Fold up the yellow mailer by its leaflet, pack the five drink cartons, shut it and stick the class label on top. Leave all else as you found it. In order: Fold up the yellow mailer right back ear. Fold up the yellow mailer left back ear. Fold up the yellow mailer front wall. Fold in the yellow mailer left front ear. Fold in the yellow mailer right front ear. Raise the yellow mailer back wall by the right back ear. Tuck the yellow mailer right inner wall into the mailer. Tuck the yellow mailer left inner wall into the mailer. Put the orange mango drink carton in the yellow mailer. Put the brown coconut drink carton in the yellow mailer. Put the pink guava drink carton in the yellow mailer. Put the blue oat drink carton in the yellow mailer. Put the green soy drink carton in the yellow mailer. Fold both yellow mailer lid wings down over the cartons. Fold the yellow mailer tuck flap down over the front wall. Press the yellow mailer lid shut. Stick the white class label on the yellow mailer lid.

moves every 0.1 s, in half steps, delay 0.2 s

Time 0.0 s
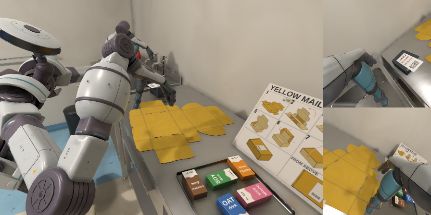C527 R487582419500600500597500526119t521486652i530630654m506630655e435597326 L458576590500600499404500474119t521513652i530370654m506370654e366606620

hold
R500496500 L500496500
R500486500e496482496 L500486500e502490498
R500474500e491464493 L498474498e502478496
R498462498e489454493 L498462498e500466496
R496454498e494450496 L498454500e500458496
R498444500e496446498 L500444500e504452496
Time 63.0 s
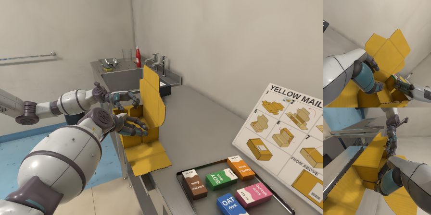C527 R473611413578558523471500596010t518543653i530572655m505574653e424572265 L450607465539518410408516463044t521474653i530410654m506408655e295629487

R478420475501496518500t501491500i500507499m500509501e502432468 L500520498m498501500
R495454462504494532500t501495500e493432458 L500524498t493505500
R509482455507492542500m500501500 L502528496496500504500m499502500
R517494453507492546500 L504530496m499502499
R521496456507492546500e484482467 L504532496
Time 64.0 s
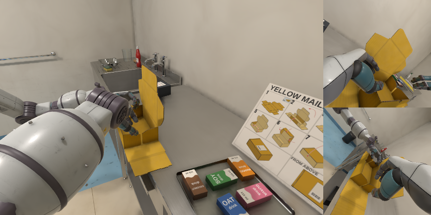C527 R469594392526589538469470590035t521530653i530585654m505586654e418561249 L450608465539518410408516463039t523471653i530410654m507412654e296629487

R529534432514492551500 Lt489511500
R527572428515496537500 Lt489511500m495498501
R523596428516500523500
R521606432515502511500e466540478 Lt488511499m495497500
R517582453508502505500 Lt488511499
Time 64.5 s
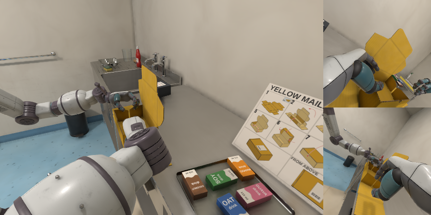C527 R473606374489585551479448583035t521530653i530586654m505586654e412572246 L450608465539518410408516463042t523473653i530410654m506411654e295629487

R511542481
Lt487511499
Lm496497501
hold
R506504502500500500500 Lt487511499
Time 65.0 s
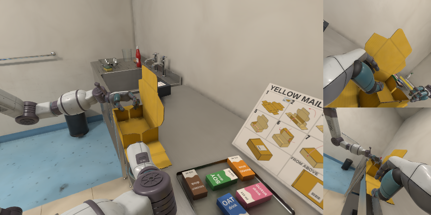C527 R474616368487583554481444581035t521530653i530586654m505586654e409575245 L450608465539518410408516463043t523474653i530410654m506410654e296629487

R506512502
R504548506 Lt486511498
R501574516
R491554541e506526522
R484508559500498500500e513508519 Lt486511499
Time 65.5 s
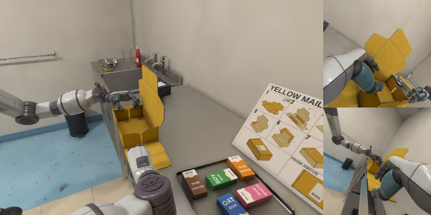C527 R474626369487583554481444581035t521530653i530585654m505586654e409579247 L450608465539518410408516463043t522474653i530410654m506410655e296629487

R489454551502498500500e515488509 Lm496498500
R496424534e512478503 Lt486510499
R508408532504498500500t501502500e519476509 Lm496499500
R511416541504494502500e528484524 Lt486510499
R514424555504492504500t500502500e535490540
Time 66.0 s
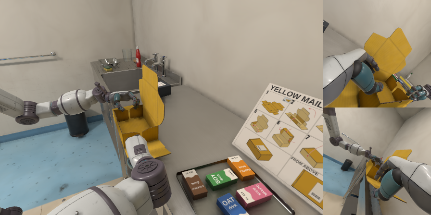C527 R471612380487582556479442579036t521529653i530586654m505586654e413577250 L450607465539518410408516463044t521474653i530410654m505409654e296629487

R513428567504492502500e538492550
R507440578504492502500t499503499e538498558 Lt486510499
R500450582506492502500e536504560 Lm497500501
R494460583506494502500e530506556 Lt486509499
R490472581506496504500t499502500e524508550 Lm498500500
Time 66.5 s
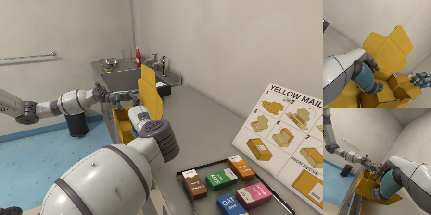C527 R472593397481579558474439575035t522531653i530586654m505586654e422575263 L450608465539519410408516463045t521475653i530410654m505409655e296629488

R483482577506498504500e517512545 Lm498500500
R483492567506500502500e510514535
R491498541e505508520 Lm498500500
R503504508
R520510465504500502500 Lt486508498
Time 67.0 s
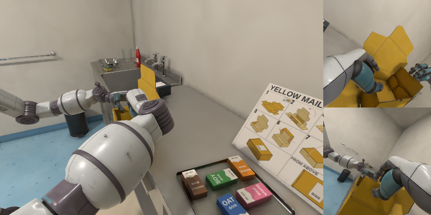C527 R467588415478576561474435571034t521531653i530586654m505586654e427577274 L450608465539518410408515463044t521475654i530410654m505410655e296628488

R531516434
R537526421506500504500e477506459 Lm498501500
R537532423506500504500t501500500e477506463
R539534423506500504500e478510467
R537528423508500503500t500499500e478516473
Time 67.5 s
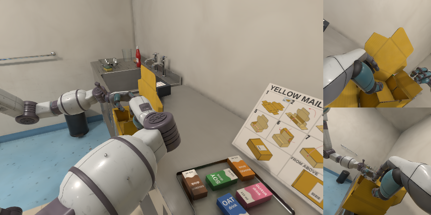C527 R474592398477573565475432569034t521532653i530586654m505586654e422579266 L450608465539519410408515463043t522473653i530410654m506410655e296628487

R537526421510500503500t500499500e475530482
R537524421510500505500e474546494
R537528421513498507500e472560508 Lt485510498
R535534425515498507500e475560516 Lm498499499
R532550438514500505500e478558526
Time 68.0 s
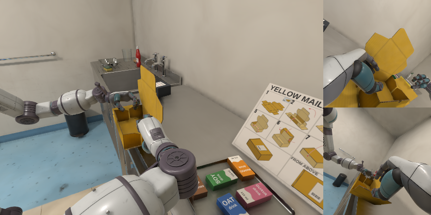C527 R482597376475565572478424561035t521531653i530586654m505586654e415589262 L450608465539519410408515463042t522473653i530410654m506411655e295629488

R525566452510500505500e482550529 Lt485511499
R516582473508498505500e488540529
R509582491e496530526 Lm498499501
R504556502e497516516
R504520504500500500500e500504506
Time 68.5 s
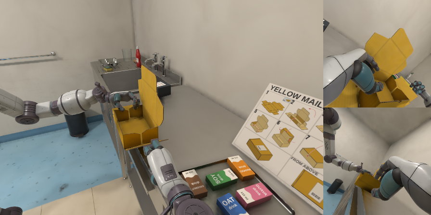C527 R487614365472556578481417553035t521531653i530586654m505586654e410601268 L450608465539518410408515463043t522474653i530410654m506410654e296629488

Lt485509498
hold
hold
R503502508
R498500526 Lt485509499m497500500
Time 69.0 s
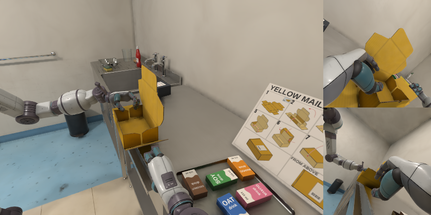C527 R487616365473556578481417552035t521531653i530586654m505586654e410602269 L450608465539518410408515463043t522474653i530410654m506410654e296628488

R493498545
R488496553
R486490553
R484476551e502500504 Lt485508498
R484462551498500500500e506492500
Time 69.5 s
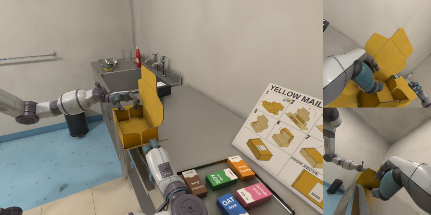C527 R484614375472556578481417553035t521531653i530586654m505586654e410604272 L450608465539518410408515463044t522474653i530410654m506410654e296628488

R482462557494500500500e508490501
R480468562492500499500m501499500e510492505
R478476566492500497500e513492507 Lm498501500
R479484568492500497500
R479496568494500498500
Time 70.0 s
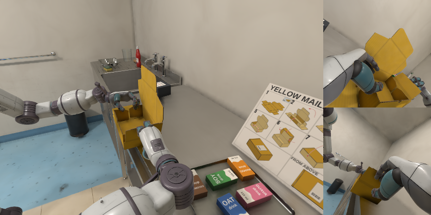C527 R478604389473560575479420557034t521531653i530586654m506585654e412601273 L450608465539518410408515463043t522473653i530410654m506410654e295628487

R479508568496500498500m500500501
R478520566 Lt485508499
R480524562e502514526
R489518539 Lm498499501
hold
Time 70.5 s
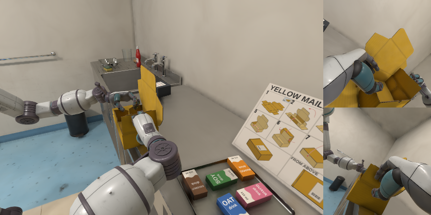C527 R471605406474563573478423559034t521531653i530585654m506585655e414604280 L450608465539518410408515463043t522474653i530410654m506411654e295628488

hold
R504506506i500502501m500500499
hold
L500532498494500504500
Ri500503501 L498530498493500509500m497500499
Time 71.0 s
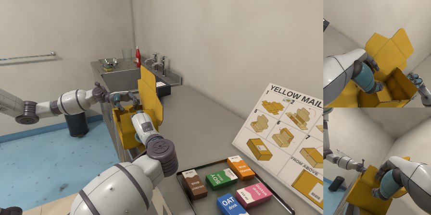C527 R471606407474563573478422559033t521531653i530584654m506585654e414604280 L450608465539518410408515463043t521474653i530410654m506410655e295628488

L498528498493500509500
L498530498494500506500
Ri499503500 Lt490509499
Lt491509499
Lt492509499
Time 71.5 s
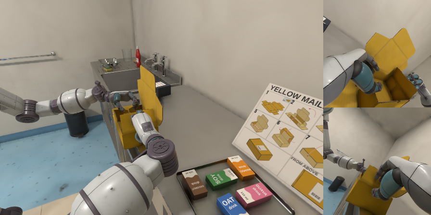C527 R471606407474563573478422559034t521531653i530585654m506585654e414604280 L450607465538519410408511463043t518473653i530410654m506410654e295627490

R499508514492500499500
R496508528484500495500 Lt493510499
R494508534473500492500
R496510528465502488500i501503501 Lt494510499
R497512518461502487500 Lt494508500
R501516510461500485500e536440496 Lt494506500
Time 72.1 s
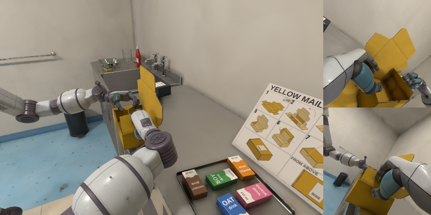C527 R469607412477574564475432569034t521531653i529586654m506585654e419598281 L450607465538519410408511463046t519476653i530410654m506410654e295627489

R501522510461500487500i500498500m499500501 Lt500498500i500501500m499501500
R501522512461500487500 Lt501491499i500504500m500502500
R501524512461500487500 Lt501487498i500506499m500503499
R501522514461500487500 Lm498504499
R503520510471502490500 Lt498496500i500502500m497503500
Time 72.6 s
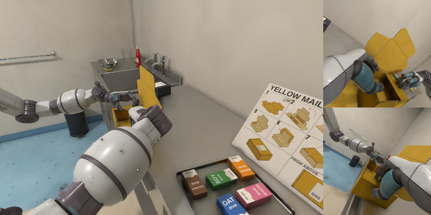C527 R469611413488593534468464588035t521531653i530586655m505586654e427584283 L450608465539519410408512463041t523472653i530413654m508409654e294628489

R502512506486500495500 Lt498501500i500498500m497502500
R504508500m501499500 L502522500t498504501
Lt498504501i500497501m497501500
Lt498505501i500497501
Ri500499499
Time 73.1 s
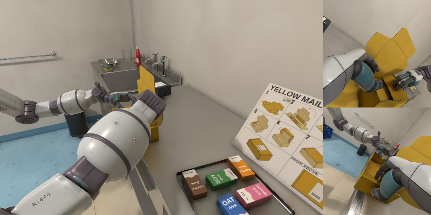C527 R469614414494598518466481592035t521531653i530586655m506587655e430580286 L450608465539518410408512463035t524467652i530414654m509410654e294628488

Ri500498499 Lt498504500
R502516502490500497500m500499500
R502534500473500492500t500506499i500495499m500497499
R504546502467500490500e518474529
R504550502471500490500 Lt497504500i500499500
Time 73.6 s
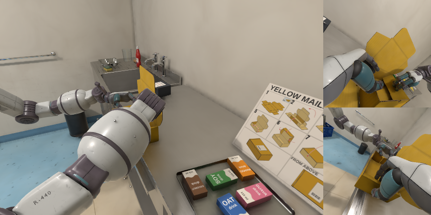C527 R469617413497600509466490593033t521532653i530584654m506586655e432578288 L450608465539518410408512463039t524470653i530411655m509410654e294628488

R504538500481500493500
R504520500t500502500i500497500m500499500
Rt500503500i500496500m500498500
R506510498498500500500t500504499i500495499
Ri500494499m500497499
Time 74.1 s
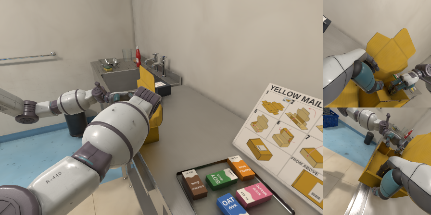C527 R469623413502600496466505594026t522537652i530583654m506585654e434576292 L450608465539518410408512463040t524470653i530411655m509410654e294628488

Rt501504499i500493499
Rt501505499
R506510496t501506499i499493499m500497500
R506510494t501506498i499493498
R506508494t501507498i499492498m500496499
R508508493t501507498i500491498
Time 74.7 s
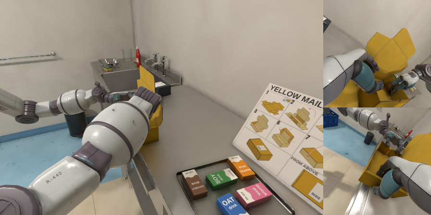C527 R469623413502600496466505594024t522539652i530583654m506584654e434576292 L450608465539518410408512463040t524470653i530410655m509410654e294628488

R508506493t501508498i500490498
Rm500495499
R506504496t501509497i500489497
R506502494t501510497i500488497m500494498
Ri500487497
Rt501511497m500493498
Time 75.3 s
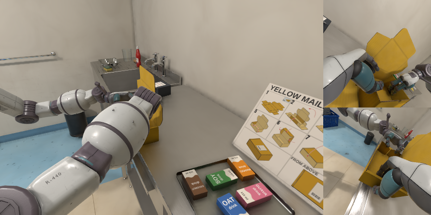C527 R469623413502600495466505594023t522541652i530583654m506584654e434576292 L450608465539518410408512463040t524471653i530410655m509410654e294628488

R506500496t501512496i500486496
hold
Rt502513496i499485496
Rt502514495m501492497
Rt502515495i499484495
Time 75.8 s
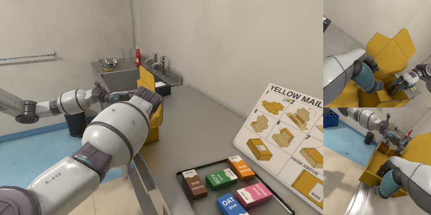C527 R469623412502600495466505594022t522541651i530582654m506584654e434576292 L450608465539518410408512463040t524471653i530410655m509410654e294628488

R506502496502500502500t502516495
R506502494508500503500t502516494i500483495m500492497
R506502494514500505500t502517494i500483495
R506502494519500507500t502518494i500481495m500490498
R506500496521500507500m500491498
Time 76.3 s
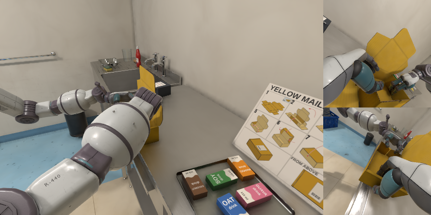C527 R469623412501600499466501594018t521543651i530580654m506582653e432577290 L450608465539518410408512463040t524471653i530410655m509410654e294628489

R504500498521500507500
R504500500519500507500t502516495i500485495m500493498
R502502504510500505500t502516495
Ri499488496m500496499
Rt501517494i499487496m500495499
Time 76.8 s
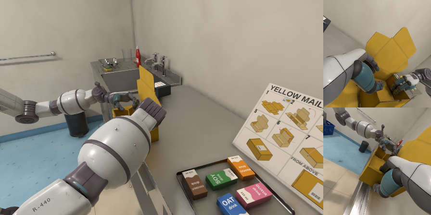C527 R470623411495599516467484593005t522548650i530572653m506574652e429582285 L450608465539518410408512463040t524471653i530410655m509410654e294628488

Ri499486495
R502504506498500500500t502518493m500495498
R500508506492500499500
R501510508486500495500
R501512508483500493500e515478517
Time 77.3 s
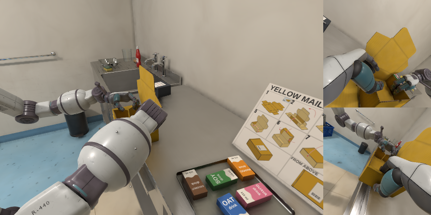C527 R470623411495599514467485593004t522548650i529571653m506573653e429582286 L450608465539518410408512463040t524471653i530410655m509410654e294628488

R501514508484500495500
R503520508484500495500
R502526506486500495500
R502530506488500497500
R504532506490500499500
